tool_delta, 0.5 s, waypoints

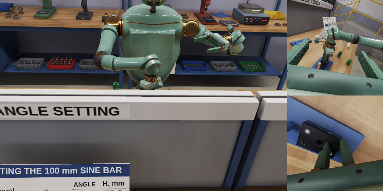R 59 730 1133, 0 100 0, -73 -1 -68, 22. L 320 456 1235, -92 7 -39, -40 -13 91, 110. Base. Camera 806, 2 53 85, 100 -4 0

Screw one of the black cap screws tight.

R500500501500500428500 L500500500 B500500500
